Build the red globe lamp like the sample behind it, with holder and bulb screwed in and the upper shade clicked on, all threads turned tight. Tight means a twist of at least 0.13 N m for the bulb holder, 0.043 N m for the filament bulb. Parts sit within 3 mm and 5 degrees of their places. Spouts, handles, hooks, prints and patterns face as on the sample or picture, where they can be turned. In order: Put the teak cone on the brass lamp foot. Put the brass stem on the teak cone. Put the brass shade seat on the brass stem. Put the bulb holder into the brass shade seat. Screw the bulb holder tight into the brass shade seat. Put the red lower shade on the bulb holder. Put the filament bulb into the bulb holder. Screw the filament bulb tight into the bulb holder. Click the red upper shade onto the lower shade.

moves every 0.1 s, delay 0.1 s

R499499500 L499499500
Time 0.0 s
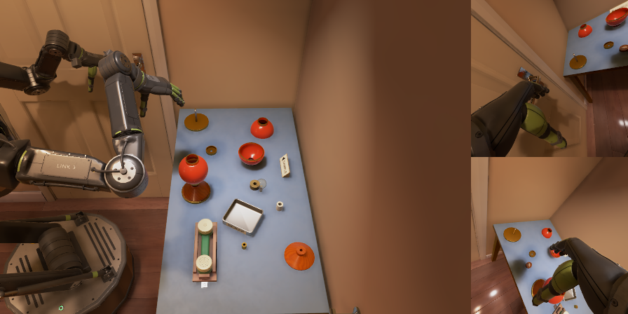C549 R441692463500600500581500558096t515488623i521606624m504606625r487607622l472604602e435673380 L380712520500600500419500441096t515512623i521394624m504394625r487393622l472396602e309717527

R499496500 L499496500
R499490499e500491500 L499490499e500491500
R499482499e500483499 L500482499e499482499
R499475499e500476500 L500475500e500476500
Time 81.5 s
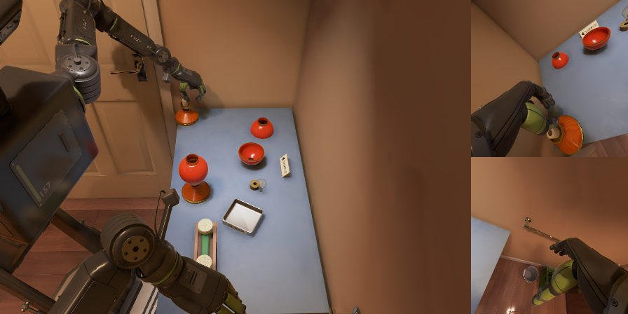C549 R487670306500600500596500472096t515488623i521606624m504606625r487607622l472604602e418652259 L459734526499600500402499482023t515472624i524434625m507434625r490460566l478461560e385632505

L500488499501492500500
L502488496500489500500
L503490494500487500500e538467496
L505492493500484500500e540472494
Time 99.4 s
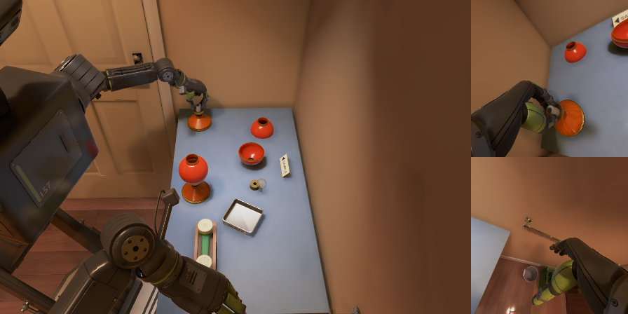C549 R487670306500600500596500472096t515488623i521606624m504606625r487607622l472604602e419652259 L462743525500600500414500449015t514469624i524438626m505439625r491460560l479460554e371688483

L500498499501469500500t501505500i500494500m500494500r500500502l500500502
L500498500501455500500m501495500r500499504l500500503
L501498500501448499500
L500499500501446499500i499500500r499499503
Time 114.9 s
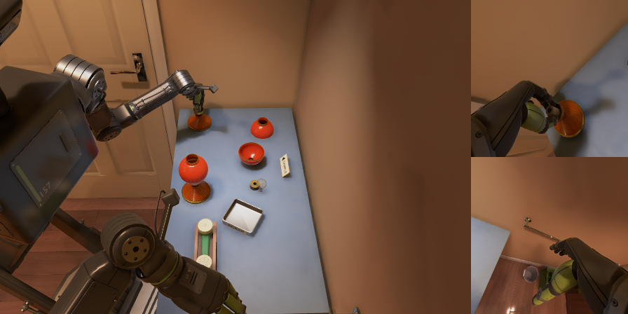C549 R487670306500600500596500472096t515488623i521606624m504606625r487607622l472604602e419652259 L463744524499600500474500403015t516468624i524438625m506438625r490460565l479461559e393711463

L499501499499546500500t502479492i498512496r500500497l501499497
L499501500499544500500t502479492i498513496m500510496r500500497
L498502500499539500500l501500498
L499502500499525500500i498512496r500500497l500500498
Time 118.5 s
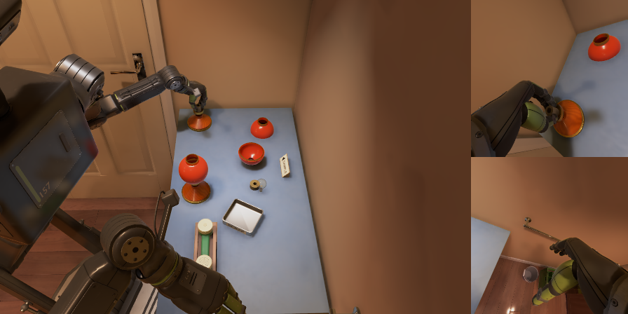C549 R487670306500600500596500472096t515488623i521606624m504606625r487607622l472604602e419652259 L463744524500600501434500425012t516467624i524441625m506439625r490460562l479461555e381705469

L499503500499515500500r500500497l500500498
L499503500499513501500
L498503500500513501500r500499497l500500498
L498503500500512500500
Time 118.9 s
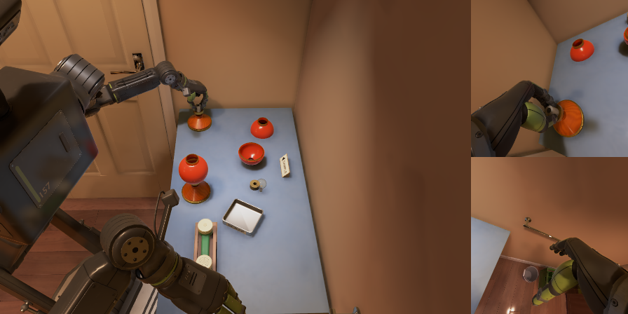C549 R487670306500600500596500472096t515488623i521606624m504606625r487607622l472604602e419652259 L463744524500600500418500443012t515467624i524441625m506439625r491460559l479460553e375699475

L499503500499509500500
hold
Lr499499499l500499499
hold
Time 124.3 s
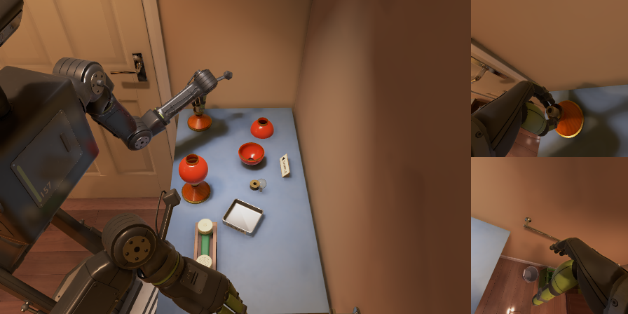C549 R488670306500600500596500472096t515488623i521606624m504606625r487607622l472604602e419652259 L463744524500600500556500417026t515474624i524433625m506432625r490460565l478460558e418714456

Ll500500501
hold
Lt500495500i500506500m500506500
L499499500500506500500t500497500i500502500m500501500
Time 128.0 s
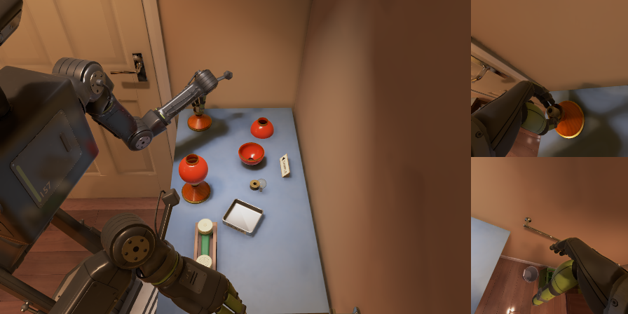C549 R487670306500600500596500472096t515488623i521606624m504606625r487607622l472604602e419652259 L463744524500600500557500418026t515474625i524432626m506433626r490460566l479461560e418714456

L500499500500506500500t500494500i500511500m500506500
L499498499500513500500i500506500m500506500
L498498499499526500500t500494500i500507500m500506500
L498499499499538500500t500497499i500503499m500502499
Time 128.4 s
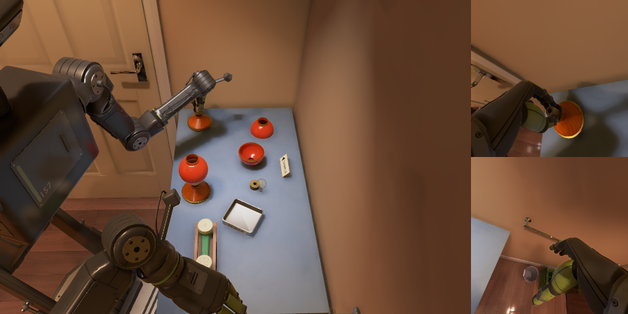C549 R488670306500600500596500472096t515488623i521606624m504606625r487607622l472604602e419652259 L463744524499600500544500410016t515469625i524439626m506437626r490460566l479461560e416714456

L498501499500545500500t501488496i499508497m500506497r500499498l500500498
L498502499500547500500t501479492i498511496m499509495r500500497l501500497
L498502499499547500500t502474490i497513495m499512495
L498503499499546500500m499511495r500500497l501499497
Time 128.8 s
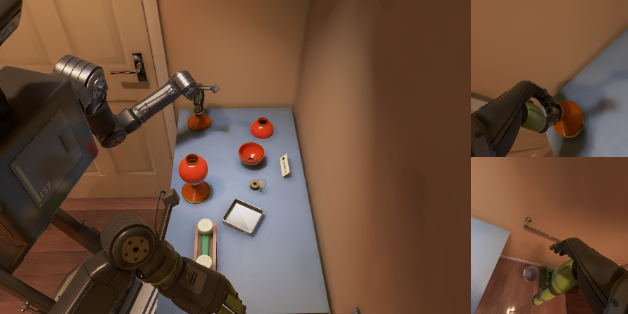C549 R487670306500600500596500472096t515488623i521606624m504606625r487607622l472604602e419652259 L463744524500600500479500402012t516467624i524441625m506439625r490460564l479461557e397714458

L498503499499546501500i497513495m500512495r500500497
L498503499499545501500t501476491l500500498
L498503500499542500500r500500497l500500498
L498503500499529500500
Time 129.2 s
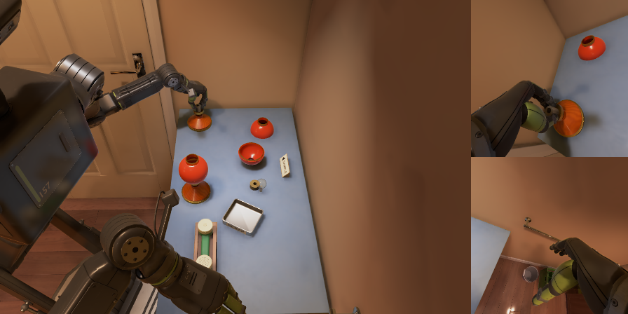C549 R487670306500600500596500472096t515488623i521606624m504606625r487607622l472604602e419652259 L463744524500600501423500437012t517467624i523441625m506439625r490460561l479460555e380704469

L498503499499513500500r500499497l500499498
L499503499
Lt498476490m499511495r500499498l500499498
Lt498477491m500510496
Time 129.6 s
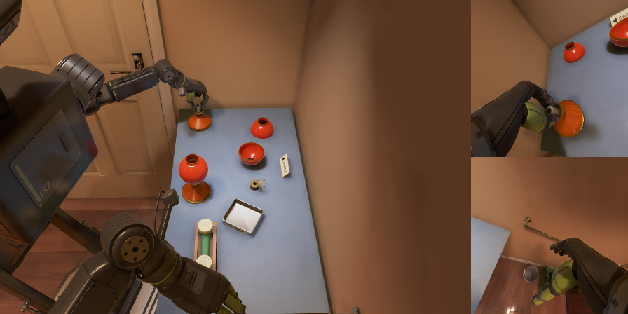C549 R487670306500600500596500472096t515488623i521606624m504606625r487607622l472604602e419652259 L463744524500600501412501452011t518467624i523441625m506440625r490459558l478459552e375698475

L499501499t499489496i499506498m500505498
L499498499499498501500t500501500i500499500m501500500r500500501l500500501
L499497499500492500500t500503500i500498500m500498500
L499497499500485500500t500504500i500496500m500496500
L499498499500472500500t499506500i500493500m500494500r500500502l500500502
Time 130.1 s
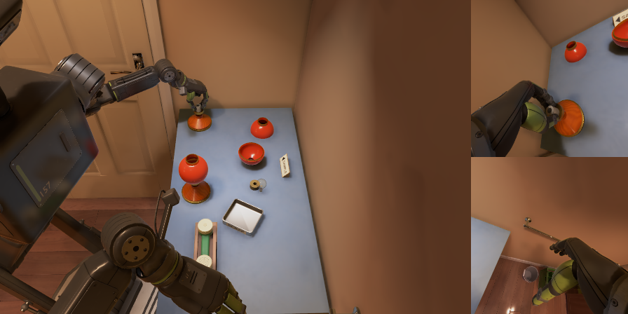C549 R487670306500600500596500472096t515488623i521606624m504606625r487607622l472604602e419652259 L462743524500600500414500448015t518469624i524438626m506438625r490459558l478459552e376699475

L500499499500457500500t498505500i500493499m500493499r500501504l500500503
L501499499501448499500t498503500i500496500m500496500r500501504l501502505
L501498500501446499500i500499500m500499500r500502503
L500498501501445500500r500500502l500500502
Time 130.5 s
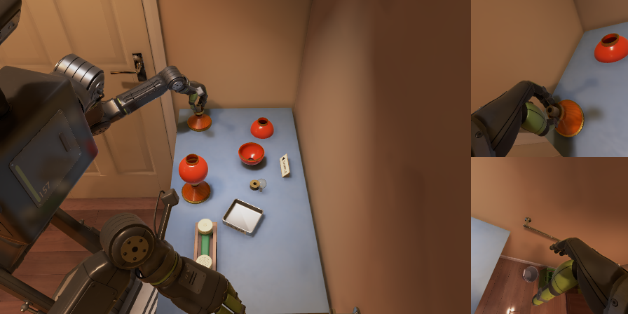C549 R487670306500600500596500472096t515488623i521606624m504606625r487607622l472604602e419652259 L462744524500600500455500411028t516474624i524432625m506431625r490460561l478459556e386710464

L500499500501445500500r500500502l500500502
L500499500501449500500
L500499500501456500500r500500502
L499498500500470501500e533495501
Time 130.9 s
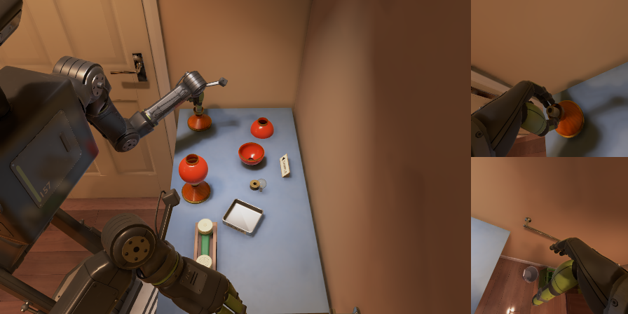C549 R487670306500600500596500472096t515488623i521606624m504606625r487607622l472604602e419652259 L463744524501600500532500405027t516474624i524432625m506432625r491460564l479460559e410715455

L499498500500486501500
Lr500499501
hold
Li500502500m500501500
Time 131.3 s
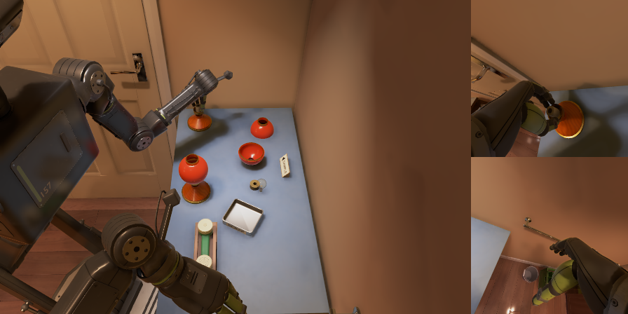C549 R487670306500600500596500472096t515488623i521606624m504606625r487607622l472604602e419652259 L463743524500600500557500418027t516474624i524432625m506432625r491460565l479461559e419714455

L499499499500505500500t499489500i500511500m500511500
L499499499500511500500t500494499i500503499m500503499r499500499
L499500499500523500500t500496500i500505500m500504500r499500500
L499499500499537500500t500498499i500503499m500502499
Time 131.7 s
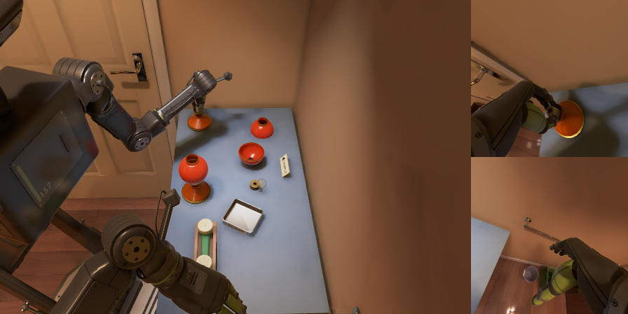C549 R488670306500600500596500472096t515488623i521606624m504606625r487607622l472604602e419652259 L463744524500600500550500413016t515469624i524438626m506438625r490460566l479461559e417714455

L498500499499544500500t501488497i499509498m500508498r500500498l500500499
L498501499500546500500t502479493i498512496m500511496r500500497l501500497
L499502499500547500500t502476491i498513495m500511495
L499503499499547500500t499477491r500500497
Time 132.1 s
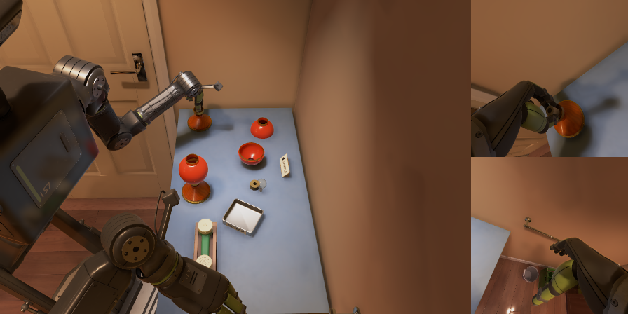C549 R487670306500600500596500472096t515488623i521606624m504606625r487607622l472604602e419652259 L463744524500600500492500400013t518468624i524440625m506440625r490460564l479461558e398714457

L499503499499547500500r500500497l501500498
L499503499499546501500t495478492i497512496l500500498
L499504498499543501500r500500497l500500498
L500499500500496500500l500500498
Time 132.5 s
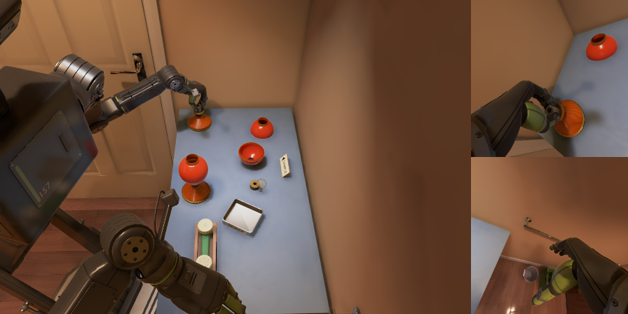C549 R487670306500600500596500472096t515488623i521606624m504606625r487607622l472604602e419652259 L462744524499600501430500428011t521466623i524440625m506440624r490460561l479460555e380705468

Lt493478491r500499497l500499498
hold
hold
Li499510496r500499498l500499498
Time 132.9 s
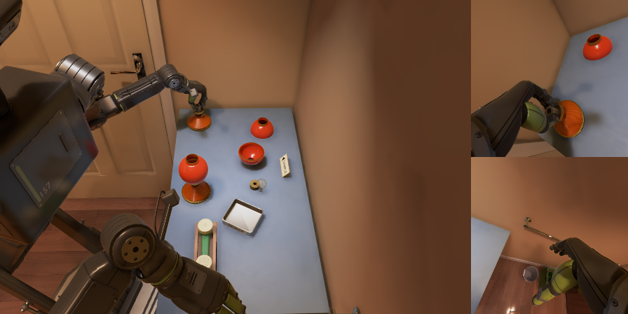C549 R487670306500600500596500472096t515488623i521606624m504606625r487607622l472604602e419652259 L462744524499600501433500426012t518467624i523441625m506440624r490459558l478460553e380705468

Lt496480493i499509497m499509497r500499499l500499499
Lt498492498i499504499m500504499
L500499500499498499500t500501500i499499500m500499500r500501501l500501501
L499499500499491499500t500503500i499497500m501497500r500501501l500501501
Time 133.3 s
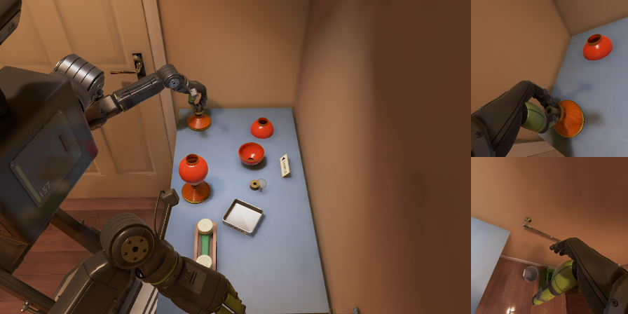C549 R487670306500600500596500472096t515488623i521606624m504606625r487607622l472604602e419652259 L462744524499600501433500426012t517467624i524441625m506439625r490458557l478459551e381706468

L499499500499484499500t500504500i500495500m500495500
L499499499500477500500t499505500i500492500m500494500r500500503l501501502
L499499500501472500500t498504500i500493500r500500504l501502503
L499498500501473500500i500496500r500501504l501501505
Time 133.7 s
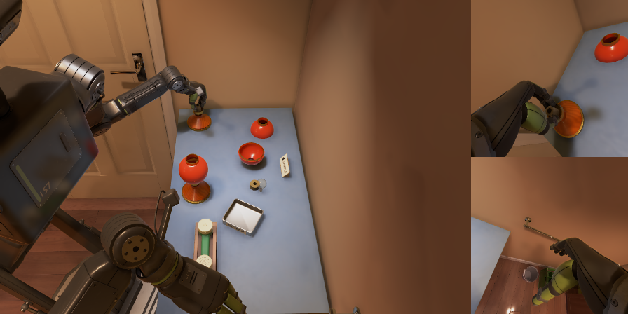C549 R487670306500600500596500472096t515488623i521606624m504606625r487607622l472604602e419652259 L462744524500600499451500413021t517472624i523436625m506435625r490460558l478460553e386709464

L500498499500476500500r500500505
L500499499500485500500r500500504
L499499500t499500500l500500502
Lr500500502l500500502
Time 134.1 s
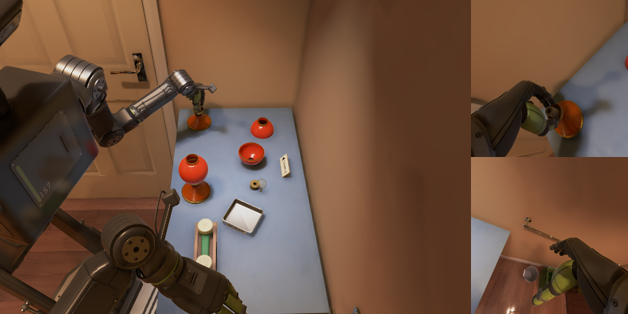C549 R487670306500600500596500472096t515488623i521606624m504606625r487607622l472604602e419652259 L463744524501600500482500402027t516474624i523432625m506432625r490460564l479461557e395714459

L499499500500500500500
Lt500497500i500503500m500503500
L499499500t500493500i500507500m500506500
Lt501493498i500503499m500503499r500500499l500500499
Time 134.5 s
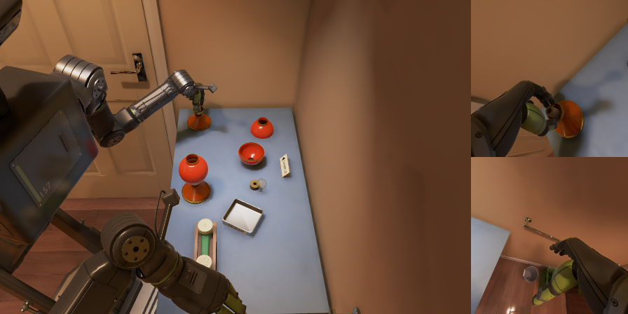C549 R487670306500600500596500472096t515488623i521606624m504606625r487607622l472604602e419652259 L462744524500600500483500401026t515474624i523432625m506432625r490460566l479461559e395714459

Lt500496500i500504500m500504500r499500500l501500500
Lt500502500i500504500m500504500
L499498500t500503501i500502501m500503501r500500501l500500501
L499499500i500504500m500499500
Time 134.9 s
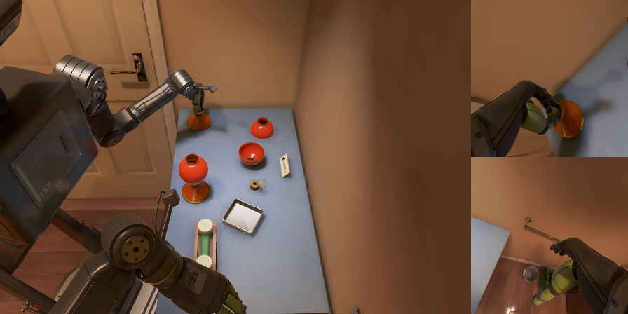C549 R487670306500600500596500472096t515488623i521606624m504606625r487607622l472604602e419652259 L462744524500600500483500401017t515470624i523438625m506438625r490460566l479461559e395714459

L499502499t500494499i500502499m500502499
L499504499t501485496i499506498m500506497r500500497l501500498
L499503499t502478493i498509497m499510496
L499504500t502478492i498510496m499510496l501500497
